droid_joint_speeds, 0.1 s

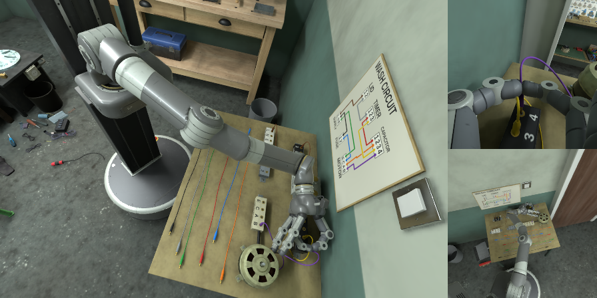R joints -2 96 60 47 62 -105 54, 905 99 82, 70 -69 -21, -69 -72 8, 0, tips 0 -12 157, 30 115 166, 0 7 159, -30 114 165. Torso joints 773. Base. Camera 706 -200 760, -31 45 -84, 71 70 11

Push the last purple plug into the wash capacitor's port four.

[0.00, 0.01, 0.00, 0.04, 0.01, -0.06, 0.05, 1.00, 0.000, 0.000, 0.000, 0.000, 0.000, 0.000, 0.000, 0.000, 0.000, 0.000, 0.000, 0.000, 0.000, 0.000, 0.000, 0.00]
